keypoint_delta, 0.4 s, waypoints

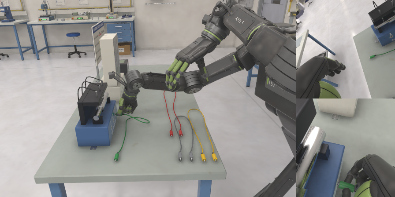R -155 527 968, -46 85 -25, 14 35 93, 0, tips 16 37 105, 18 59 108, 6 45 63, -10 43 56, -22 42 51. L 113 257 678, 0 100 0, 98 0 20, 96, tips 15 12 123, 21 -106 124, 4 -106 125, -13 -107 122, -28 -104 102. Base. Camera 1446, -1 41 91, 100 3 0

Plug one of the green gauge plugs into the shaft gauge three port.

R493497497494499505496500505t506522485i505478484m500500500r500499500l500500500 L499500500500500500500501500 B500500500
